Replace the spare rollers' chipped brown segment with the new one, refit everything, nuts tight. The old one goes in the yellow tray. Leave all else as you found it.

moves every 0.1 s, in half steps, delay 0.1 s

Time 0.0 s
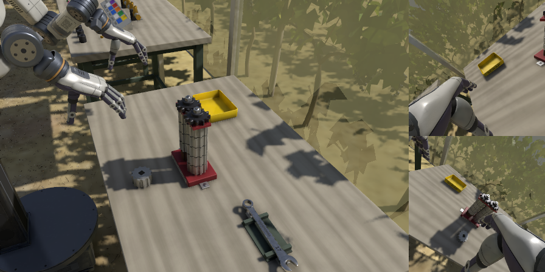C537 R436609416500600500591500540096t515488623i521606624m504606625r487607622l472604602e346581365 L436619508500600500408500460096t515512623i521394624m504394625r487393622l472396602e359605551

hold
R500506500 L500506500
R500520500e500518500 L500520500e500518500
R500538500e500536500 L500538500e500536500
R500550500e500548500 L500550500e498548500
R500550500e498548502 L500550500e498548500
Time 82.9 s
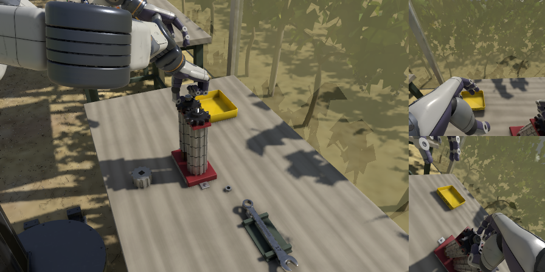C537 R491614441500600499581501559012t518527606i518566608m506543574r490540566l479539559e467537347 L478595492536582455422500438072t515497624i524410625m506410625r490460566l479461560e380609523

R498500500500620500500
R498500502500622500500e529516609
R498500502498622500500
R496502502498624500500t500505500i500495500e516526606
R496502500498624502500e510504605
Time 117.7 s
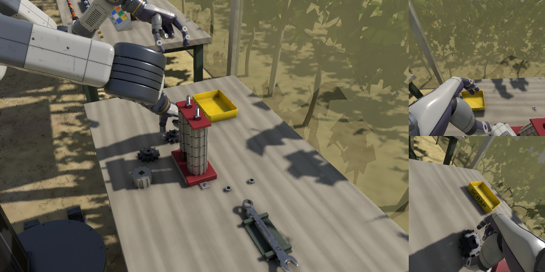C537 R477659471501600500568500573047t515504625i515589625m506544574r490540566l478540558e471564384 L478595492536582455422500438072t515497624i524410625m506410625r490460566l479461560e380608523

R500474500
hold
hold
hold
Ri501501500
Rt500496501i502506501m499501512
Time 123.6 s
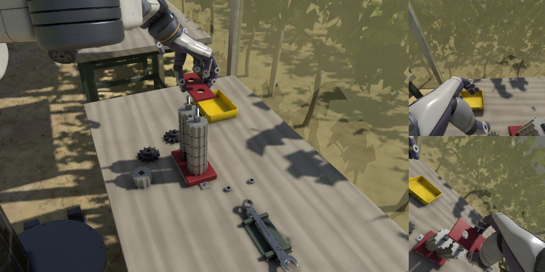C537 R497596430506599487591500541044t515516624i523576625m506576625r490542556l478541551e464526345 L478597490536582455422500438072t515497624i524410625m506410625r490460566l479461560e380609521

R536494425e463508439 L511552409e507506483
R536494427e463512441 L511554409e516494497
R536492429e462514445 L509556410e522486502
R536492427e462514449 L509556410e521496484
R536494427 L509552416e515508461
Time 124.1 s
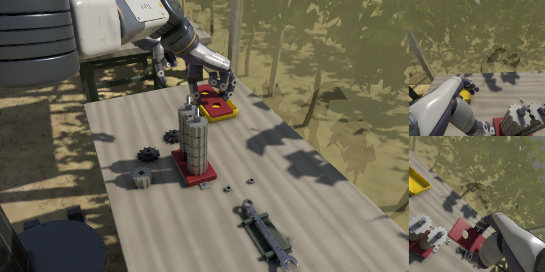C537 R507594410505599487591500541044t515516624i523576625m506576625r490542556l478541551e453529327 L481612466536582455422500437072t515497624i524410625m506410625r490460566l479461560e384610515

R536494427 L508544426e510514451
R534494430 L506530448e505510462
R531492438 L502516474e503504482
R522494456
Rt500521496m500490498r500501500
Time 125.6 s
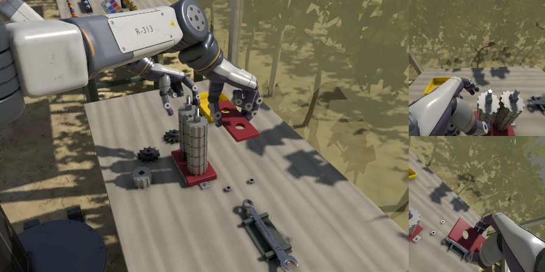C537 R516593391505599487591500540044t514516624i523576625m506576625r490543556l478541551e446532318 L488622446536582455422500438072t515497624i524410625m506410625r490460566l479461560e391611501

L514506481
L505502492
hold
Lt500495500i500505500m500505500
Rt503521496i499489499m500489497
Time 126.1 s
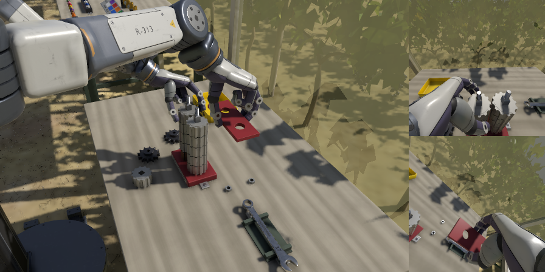C537 R516593391505599487591500541044t514516624i523576625m506576625r490543556l478541551e446532318 L491623442537582455422500437071t515496624i524411625m506410625r490460566l479461560e392611498

Lt500495500i500505500m500505500
Lt500495500i500505500m500505500
Lt500495500i500505500m500505500
Lt500495500i500505500m500505500
Lt500501500i500505500m500505500
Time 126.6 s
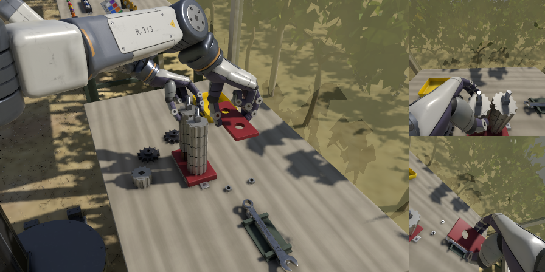C537 R516593391505599487591500540044t515516624i523576626m507576625r490543556l478541551e446532318 L491623442537582455422500437055t515489624i524419625m506419625r490460566l479461560e392611498

Li500505500m500505500
Lt500499500i500501500m500501500
Lt500487499i500503500m500503499r500500498l500500499
Lt501477497i499507499m500507498r500500497l500500497
Lt502472495i499512498m500512497
Lr500500497l501500497
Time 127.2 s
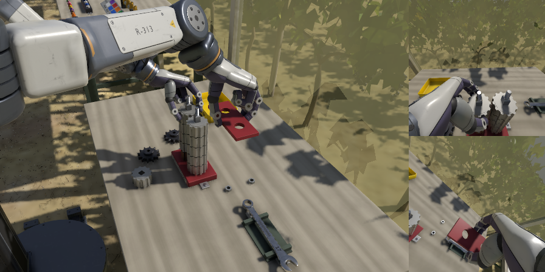C537 R516593391505599487591500540044t515516624i523576626m507576625r490543556l478541551e446532318 L491623442537582455422500437052t515487624i524421626m506420625r490460565l479461559e392611498

Lt502473495i499514498m500515497r500500497l501499497
hold
Lr500500497l500500498
Lr500500497l500500498
hold
L500486500
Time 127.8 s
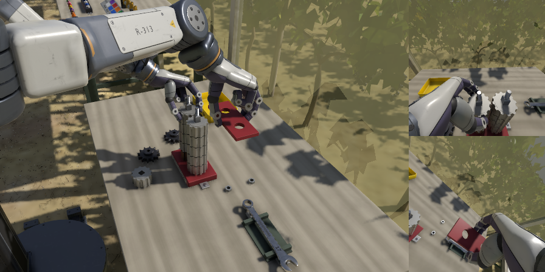C537 R516593391505599487591500540044t515516624i523576626m507576625r490543556l478541551e446532318 L491623442537582455422500437050t515487624i524422625m506421626r490460560l479461554e392611498

L500462500r500499498l500499498e519484510
L500434500e538466525
L500420500e542460523
L500424502r499499499l500499499e535466511
L500438500e529470508
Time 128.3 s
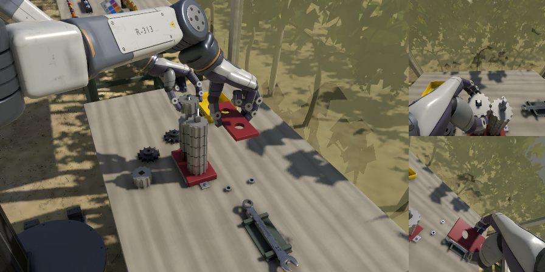C537 R516593391505599487591500540044t515516624i523576626m507576625r490543556l478541551e446532318 L491613442537582455423501437050t515487624i524423625m506422626r491459557l479459551e397606502

L500450500e529468516
Rt500521496 L500458500r500498499e527468518
L500462502e521474510
L498462500e518480501
L496460506
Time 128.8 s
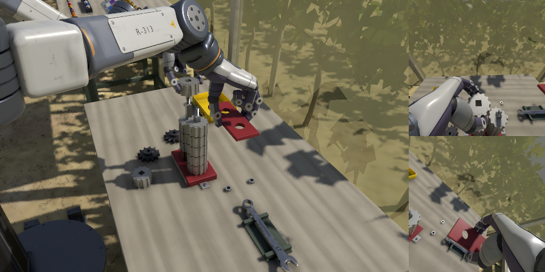C537 R516593391505599487591500541044t514516624i523576626m507576625r490543556l478541551e446532318 L491599443537582455423500437050t515487624i524423625m506422626r490457556l478459551e405598505

L493458517
L484472545
L472498576502500502500
L465536591502500502500
L467566586e428532573
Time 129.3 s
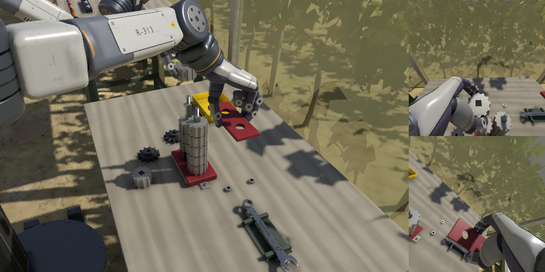C537 R516593391505599487591500541044t514516624i523576626m507576625r490543556l478541551e446532318 L488594450536582456423500437050t515487624i524423625m506422626r490457556l478459551e403597510

L470586574e417542554
L475594566
Rt502521496 L477596560
L477598560502500500500
L475598562
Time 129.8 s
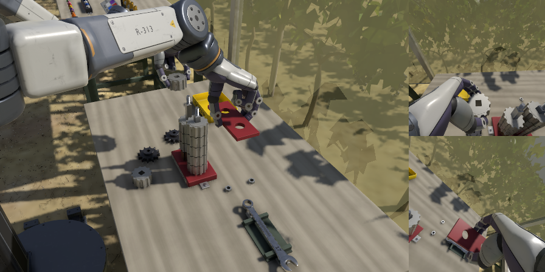C537 R516593391505599487591500541044t514516624i523576626m507576625r490543556l478541551e446532318 L481614469536582456422500437050t515487624i524423625m506422626r490457556l478459551e383607523

L475598562502500502500t503472494i498513498e431512535
L475596560e435506531
L477596562e440504527
L477596560e444504520
L477596558e451504514
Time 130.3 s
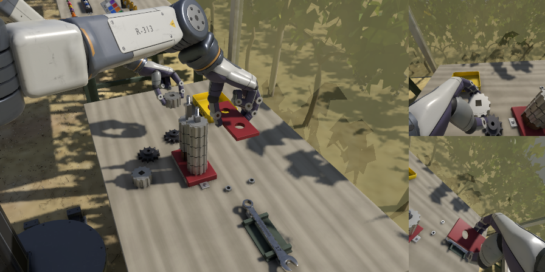C537 R516593391505599487591500541044t515516624i523576626m507576625r490543556l478541551e446532318 L474641486535583457422500437050t516487624i524422626m506421626r490457556l478459551e363610532

L480588545e463506505
L488576527e480510494
L495560508e493512487
L500544500e499510486
L500524498502500500500
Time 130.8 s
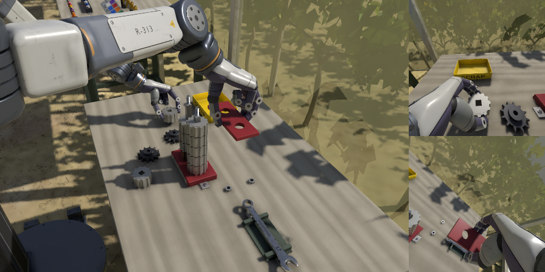C537 R516593391505599487591500540044t515516624i523576626m507576625r490543556l478541551e446532318 L471660494535583457422500437050t516487624i524422626m506421626r490457556l478459551e358612531

hold
hold
hold
L500502502
L500504502t501479496i499510498m500510497
Rt503521496 L500502502t500493499i500503499m500504499
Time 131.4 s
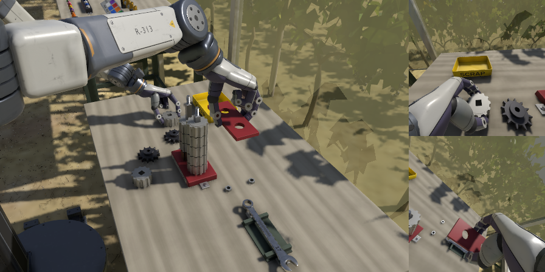C537 R516593391505599487591500541044t515516624i523576626m507576625r490543556l478541551e446532318 L471662493535583457422501437050t516487624i524422625m506422626r490457556l478459551e358612530

Lt500501500i500499500m500499500
L500500500t500503500i500497500m500497500
Lt500504500i500495500m500495500
Lt499508500i499489500m500489500r500502504l500500503
Lt499506500i499492500m500492500r500501504l500501503
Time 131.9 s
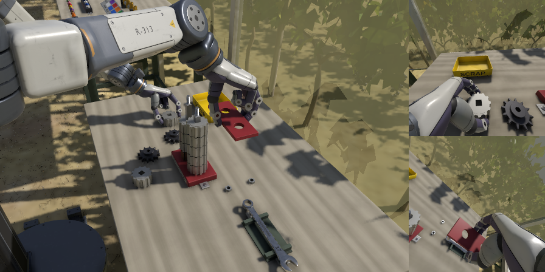C537 R516593391505599487591500541044t516516625i523576626m507576625r490543556l478541551e446532318 L471662494535584457422500437058t516491624i524418625m506417625r490457556l478459551e358612530

L500498500t499503500m500496500r500502507l501502506
L498494502t500502500i500498500m500498500l500501504
L489476515t500501500r500500504l500500503
L480456522r500500502l500500502
L486432501r500500502
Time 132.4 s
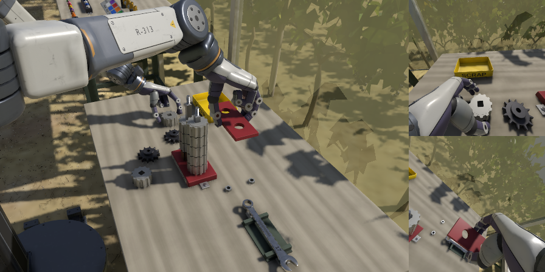C537 R516593391505599487591500541044t516516624i523576626m507576625r490543556l478541551e446532318 L469658496535584458422501437072t515497624i524410625m506410626r490459564l478460557e356611533

L501416466498500500500r500500502e515490509
Rt500521496i500489498m499490497 L519414431r500500502l500500501e541502485
L531424410498500498500e557510462
L536438395e567518443
L537448391l501500501e571516433
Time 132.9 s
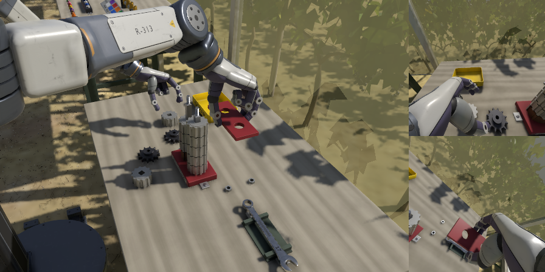C537 R516593391505599487591500540044t515516624i524576626m506576625r490543556l478541551e446532318 L472640482536583457422500437072t515497624i524410625m506410626r490459566l478460559e362611531

L537454389498500500500e574514426
L537458389l501501501e572508423
L538466397e566502425
L540478407498500498500e560498429
L538492427
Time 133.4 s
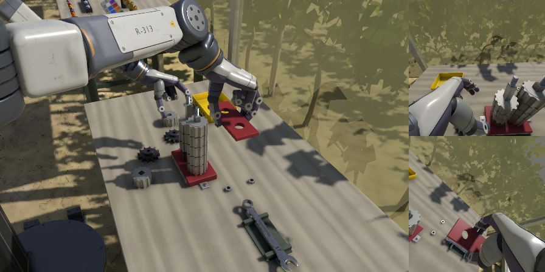C537 R516593391505599487591500540044t515516624i524576626m506576625r490543556l478541551e446532318 L482630456536582456422500437072t515497624i524410625m506410626r490459566l479461560e380613513

L537506443
L534510455
L529512464t500494500i500505500m500505500
L518508477
Lt500494500i500505500m500505500
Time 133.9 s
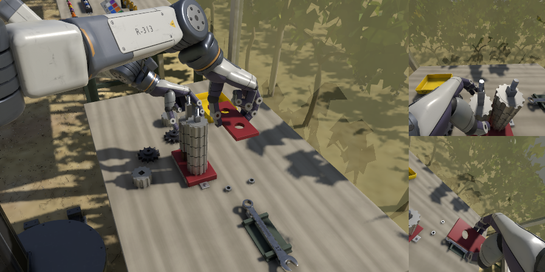C537 R516593391505599487591500540044t515516624i524576626m506576625r490543556l478541551e446532318 L491632443536582455422500437067t515494624i524413625m506412626r490459566l479461560e389612500

Lt500495500i500505500m500505500
Lt500495500i500505500m500505500
Lt500495500i500505500m500505500
Lt499501500i500505500m500505500
Li500505500m500505500
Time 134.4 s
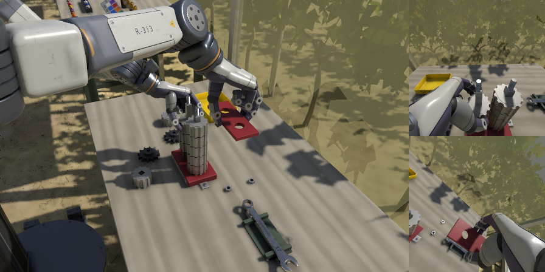C537 R516593391505599487591500541044t515516624i524576626m506576625r490543556l478541551e446532318 L491632442537582455422500437054t515489624i524421625m506420626r490459566l479461560e390612499

Lt499500500i500501500m500501500
Lt501488500i500503500m500503499r500500499l500500499
Lt502477497i499507499m500508498r500500497l500500497
Lt502471495i499511498m500512497
Li499512498r500500497l501500497
Lt501473494i499514497m500515496r500500497l501499497
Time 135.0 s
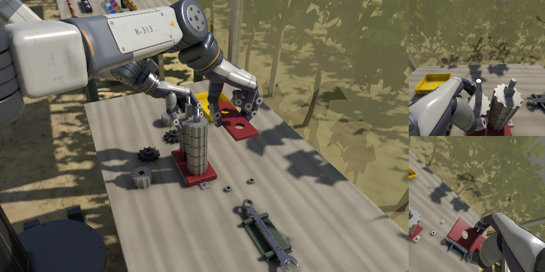C537 R516593391505599487591500540044t515516624i524576626m506576625r490543556l478541551e446532318 L491632442537582455422500437050t515486624i524422625m506421625r490460562l479461556e390612499

hold
Lr500500497l500500498
Li498513498r500500497l500500498
hold
Lt502472495r500499497l500499498
hold
L500498502
Lr499499499l500499499
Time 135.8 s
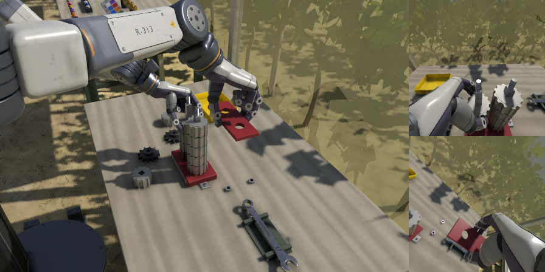C537 R516593391505599487591500540044t515516624i524576626m506576625r490543556l478541551e446532318 L491632442537582455422500437050t515487624i524423625m506421625r491459557l479460552e390612499

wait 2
L498474502t502472494r500499499l500499499
L498446502e517486507
L500422502
L500416502
L498414502e536470507
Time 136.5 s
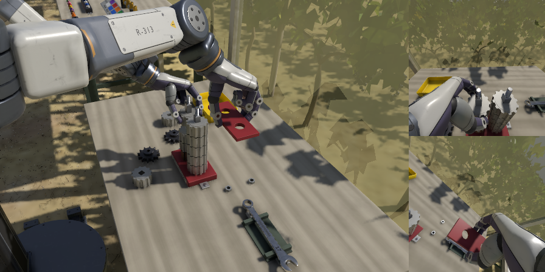C537 R516593391505599487591500540044t515516624i524576626m506576625r490543556l478541551e446532318 L491622442537582455422500437050t516487624i524423625m506422625r490457556l478458551e394609500

Rt502521496i498489498 L498414502e544458522
L500428502e540460521
L500442502e527470510
L498454500e520480502
L498458498e521474510
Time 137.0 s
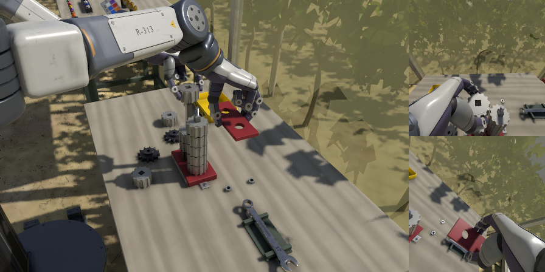C537 R516593391505599487591500541044t515516624i523576626m506576625r490543556l478541551e446532318 L491604443537582455422500437050t516487624i524423625m506421625r490457556l478458551e402601503

L498462498e525468518
L500462502e523468516
L497462512
L490460525
L478480554500502502500
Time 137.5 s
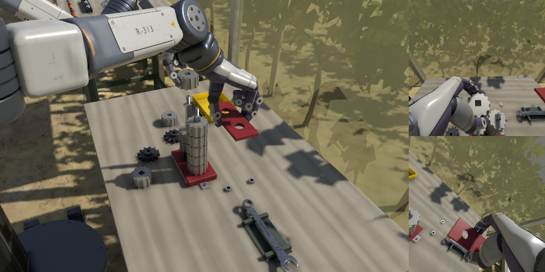C537 R516593391505599487591500541044t515516624i523576626m506576625r490543556l478541551e446532318 L490595444537582455422500437050t516487624i524423625m506421625r490457556l478458551e406595507

L470508580
L467542590502500502500e440526573
L467564584e429532563
L472578572e422540546
L475584566e419540540
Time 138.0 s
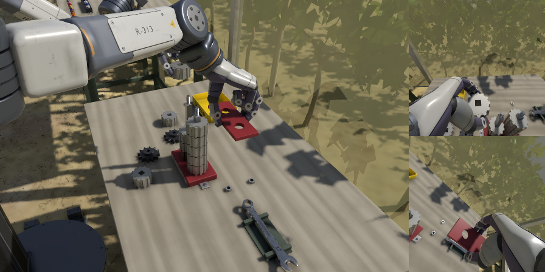C537 R516593392505599487591500541044t515516624i523576626m506576625r490543556l478541551e446532318 L484600461536582456422500437050t516487624i524423625m506421625r490457556l478458551e396600519

L475586562502500500500e423530540
L475588564e425520540
L475586564e427514538
L475588566e429510534
Rt500521496 L475586564502500500500e433506531
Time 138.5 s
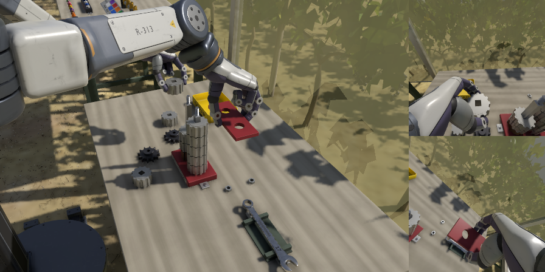C537 R516593391505599487591500541044t515516624i523576626m506576625r490543556l478541551e446532318 L477624478535583456422500437050t516487624i524423625m506421625r490457556l478458551e372607531

L475586564e438504527
L477584558e446504522
L480582553500498502500e455504514
L485574533e470506502
L493564515e483510491
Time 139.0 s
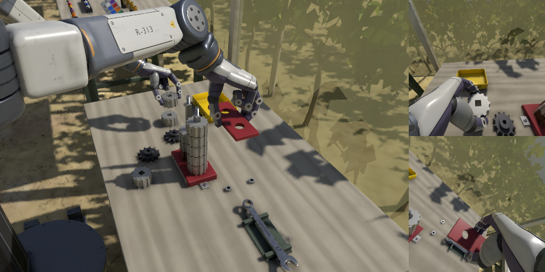C537 R516593391505599487591500540044t515516624i523576626m506576625r490543556l478541551e446532318 L471645493535583457422500437050t516487624i524423625m506421625r490457556l478458551e360608535

L498546502e493510487
L500530498e497508490
L500514498e500504496
hold
hold
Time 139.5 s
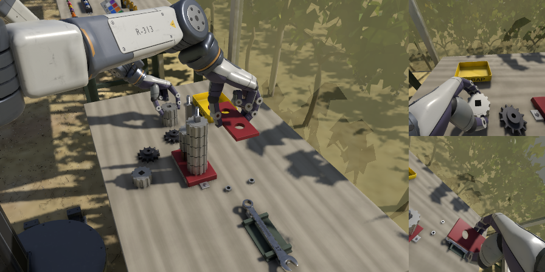C537 R516593391505599487591500540044t515516624i523576626m506576625r490543556l478541551e446532318 L471654494535583457422500437050t516487624i524423625m506421625r490457556l478458551e359610533

hold
hold
Lt500486498i500507499m500507499
L500500502t499500500i500501500m500501500
Lt500502500i500498500m500498500
L500498500t500503500i499495500m500496500
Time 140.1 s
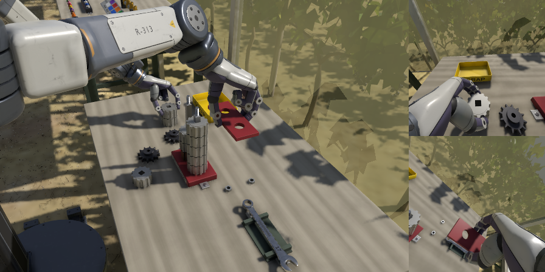C537 R516593391505599487591500541044t515516624i523576626m506576625r490543556l478541551e446532318 L471654494535583457422500437052t515489624i524423625m506421626r490457556l478458551e359610534

Lt500508500i499489500m500489500r500501502l500501501
Li500490500r500503503l501503503
Lt500504500i500494500m500495500r500502506l500501504
L500496502t500502500i500497500m500498500r500501504l500501503
L489478515i500498500r500500503l500501506
